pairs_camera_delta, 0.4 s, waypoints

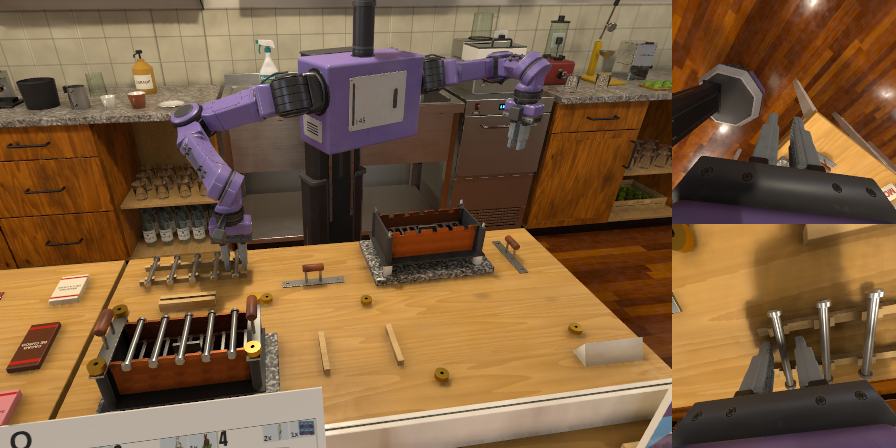R -247 97 1073, 0 87 49, -99 7 -13, 30. L 528 -234 1269, 0 87 50, 59 40 -70, 18. Base. Camera 636, 0 -87 -49

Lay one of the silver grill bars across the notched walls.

R: position x=+0 y=-3 z=-2 rotation rx=+0.0 ry=-0.7 rz=-0.4 grip=-30 | L: position x=+0 y=+0 z=+0 rotation rx=-0.3 ry=+0.2 rz=-0.3 | base forward=+0 left=+0 turn_left=+0.0
